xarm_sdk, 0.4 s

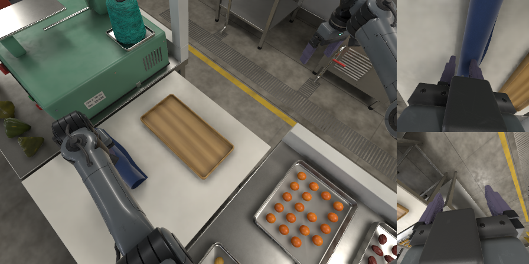R 538 -395 192, 0 0 -100, 0 -100 0, 94. L 468 396 62, 1 0 -100, 41 -91 0, 33. Base. Camera 163 220 714, 40 -19 -90, -36 -93 4
right.set_servo_cartesian([537.6, -394.7, 192.2, 180.0, 0.0, 0.0])
right.set_gripper_position(850)
left.set_servo_cartesian([467.9, 396.0, 62.5, 179.8, -0.2, 24.4])
left.set_gripper_position(297)
base.move(0.0, 0.0, 0.0)

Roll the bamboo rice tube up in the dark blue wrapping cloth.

right.set_servo_cartesian([537.4, -394.8, 192.3, 180.0, 0.0, 0.0])
left.set_servo_cartesian([488.2, 348.3, 58.9, 179.8, -0.1, 24.4])
base.move(-0.1, 0.2, 0.0)
